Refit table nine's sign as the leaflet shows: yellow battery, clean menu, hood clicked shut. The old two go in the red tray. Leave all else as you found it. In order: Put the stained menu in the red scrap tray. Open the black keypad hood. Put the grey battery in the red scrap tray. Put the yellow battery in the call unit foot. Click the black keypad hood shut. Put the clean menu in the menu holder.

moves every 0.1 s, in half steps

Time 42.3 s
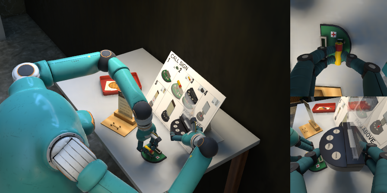C538 R539751509476550583596500528071t500456645i512544647m488545647e507760415 L504777512513599511425517436008t500512645i512487646m488488646e458703567

L500508498502500500500
L502514498504500503500
L502518498
L500520500
L500520500
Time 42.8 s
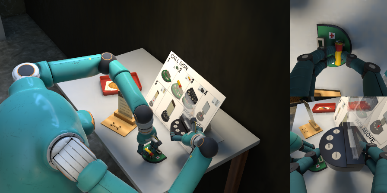C538 R539751509476550583596500528071t500456645i512544647m488545647e507760415 L505781511512598513425517437008t500512645i512487646m488488646e459705565

L500518500
L500520500
L500518500
hold
hold
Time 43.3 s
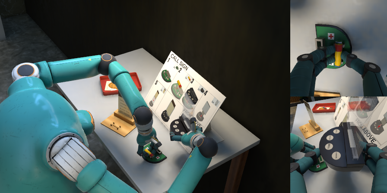C538 R539751509476550583596500528071t500456645i512544647m488545647e507760415 L505783511512598513425518437008t500512644i512487646m488487646e459706565

L500506500
L500498500
L500498500
hold
hold
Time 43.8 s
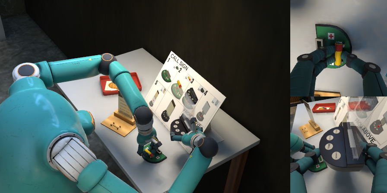C538 R539751509476550583596500528071t500456645i512544647m488545647e507760415 L505782511512598513425517437007t500512644i512487646m488488646e459706565

hold
L500500500500500502500
Lt500480490i500517493m500518493
L500498500t500493497i500506498m500506498
L500494500t500501500i500499500m500499500
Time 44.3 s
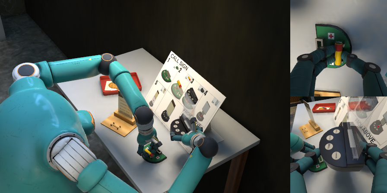C538 R539750509476550583596500528071t500456645i512544647m488545647e507760415 L505782511511599513425517437008t500512645i512487646m488487647e459706565

L498486500t500502500i500498500m500498500
L496472499t500503500i500497500m500497500
L492452500496500497500t500504500i500496500m500496500
L487440506491502494500t500508500i500492500m500492500
L481452523482502488500t500507500
